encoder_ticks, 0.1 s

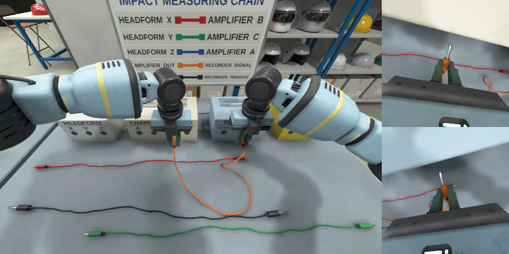R joints 105 33 -70 92 77 -101 55, 557 -173 76, 1 2 -100, 0 -100 -2, 14. L joints 126 17 -100 83 97 -82 65, 553 55 75, 0 0 -100, 0 -100 0, 14. Torso joints 364. Base. Head 0 44. Camera 211 0 469, 73 0 -69, 0 -100 0
3240,2420,1257,3091,2928,899,2679,14,3480,2237,907,2987,3150,1114,2788,14,364,0,0,2048,2048,2543

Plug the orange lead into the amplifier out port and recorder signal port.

3239,2386,1249,3067,2921,904,2683,1,3480,2202,890,2951,3159,1129,2784,0,362,0,0,2048,2048,2543
